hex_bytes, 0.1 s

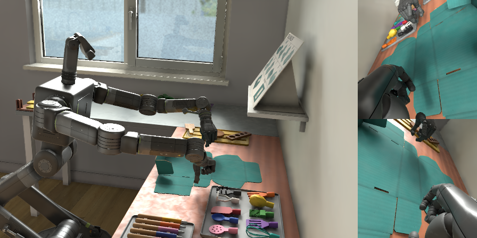R 120 697 1396, 6 99 13, 41 -14 90, 25, tips 17 19 106, 16 75 107, 6 43 74, -10 40 66, -21 39 60. L 161 697 1748, 3 99 -14, -19 14 97, 24, tips 16 -20 107, 16 -74 108, 6 -43 73, -10 -40 65, -21 -39 59. Base. Camera 731, 1 30 95, 100 -4 0

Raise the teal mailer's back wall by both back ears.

7FE7EA875800800800BE38008008008008008008008008008008008008008008007FF814875800800800BC7800800800800800800800800800800800800800800800800800800
